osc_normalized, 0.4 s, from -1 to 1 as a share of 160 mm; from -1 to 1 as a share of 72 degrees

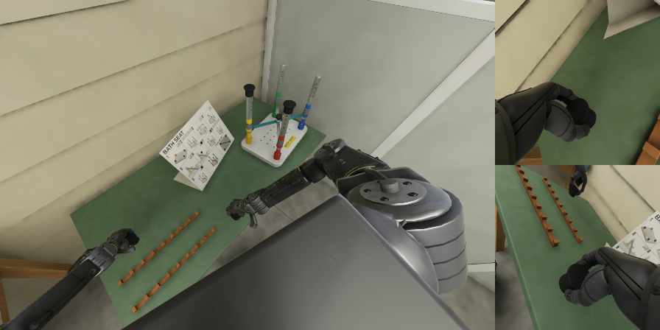R 352 -110 74, 0 0 -100, 67 74 0, 30, tips 13 18 104, 20 61 105, 5 61 105, -8 36 47, -19 35 43. L 474 329 73, 0 0 -100, -100 4 0, 29, tips 12 -19 104, 20 -61 105, 5 -61 105, -8 -35 47, -18 -35 43. Base. Camera 116 -34 833, 49 -28 -82, -49 -87 0

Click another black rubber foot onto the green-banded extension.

[-0.082, 0.003, 0.053, 0.000, 0.000, 0.000, 0.62, 0.000, 0.000, 0.000, 0.000, 0.000, 0.000, 0.000, 0.000, 0.000, 0.000, 0.000, 0.000, 0.000, 0.000, 0.000, 0.064, -0.039, 0.118, -0.003, 0.018, 0.000, 0.65, 0.000, 0.000, 0.000, 0.000, 0.000, 0.000, 0.000, 0.000, 0.000, -0.006, -0.009, -0.010, 0.000, 0.000, 0.000, 0.000, 0.000, 0.000]
